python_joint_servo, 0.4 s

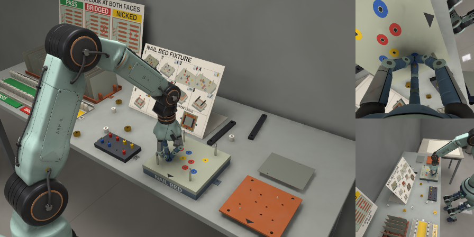R joints 24 16 112 7 43 -132, 385 -171 65, 0 1 -100, -23 97 1, 6, tips 0 -10 146, 9 5 146, -11 6 146. Torso joints 179. Base. Camera -463 -574 853, 76 32 -56, 37 -93 -4
arm.servo_j([0.412, 0.271, 1.955, 0.129, 0.750, -2.299])
arm.gripper.move(0.006)
arm.move_thumb(0.000, -0.010, 0.146)
arm.move_index(0.009, 0.005, 0.146)
arm.move_middle(-0.011, 0.006, 0.146)
torso.move(0.179)
base.move(0.000, 0.000, 0.000)

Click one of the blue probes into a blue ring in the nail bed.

arm.servo_j([0.410, 0.307, 1.963, 0.136, 0.708, -2.304])
arm.gripper.move(0.003)
arm.move_thumb(0.000, 0.006, 0.137)
arm.move_index(-0.010, -0.006, 0.133)
arm.move_middle(0.009, -0.006, 0.132)
